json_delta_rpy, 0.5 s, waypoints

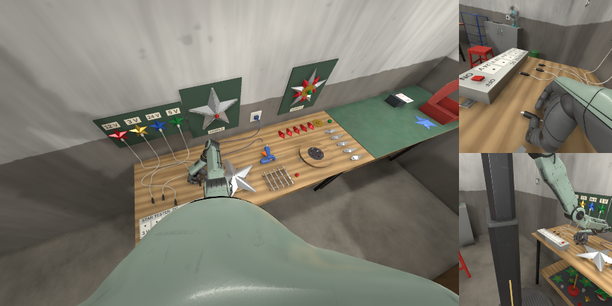R 520 111 7, -41 -3 -91, -7 100 0, 10, tips 22 36 129, 24 77 131, 8 52 90, -13 48 80. Base. Camera 100 -12 916, 56 -9 -83, -17 -99 0

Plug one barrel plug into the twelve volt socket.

{"arm": {"position": {"x": -5.0, "y": 1.4, "z": -13.9}, "rotation": {"roll": 0.0, "pitch": 0.0, "yaw": 0.2}, "grip": 0.09, "thumb": {"thumb_x": -0.3, "thumb_y": -0.7, "thumb_z": -0.6}, "index": {"index_x": 0.0, "index_y": 0.2, "index_z": 0.1}, "middle": {"middle_x": 0.0, "middle_y": 0.0, "middle_z": 0.1}, "ring": {"ring_x": 0.0, "ring_y": 0.7, "ring_z": -0.1}}}
